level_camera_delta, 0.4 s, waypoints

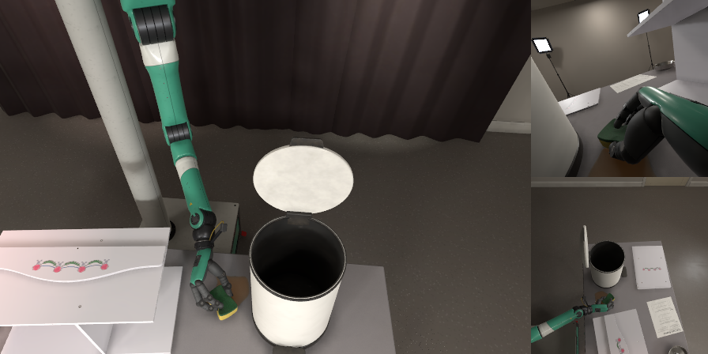R -139 1132 526, 57 62 -54, -58 -16 -80, 33, tips 22 27 154, 30 77 155, 5 84 157. Camera 1164, 0 73 68, 100 0 0

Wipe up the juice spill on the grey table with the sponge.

R557503560500488498485t500506499i500497499m500492498
